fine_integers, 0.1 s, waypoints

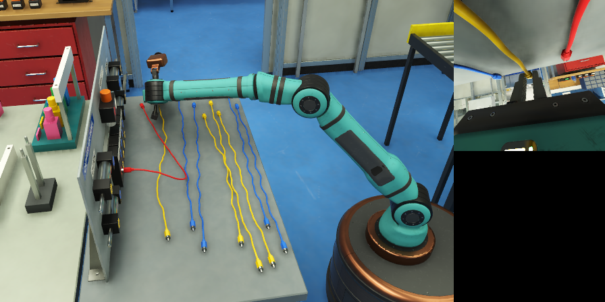R 1078 -268 883, 23 -79 -57, 96 28 0, 14. Camera 617 1256 1803, 9 -79 -61, -99 -11 0
107823,-26833,88269,13682,18212,-7126,1387

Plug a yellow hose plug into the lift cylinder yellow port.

107444,-26488,91746,11683,19202,-6016,0
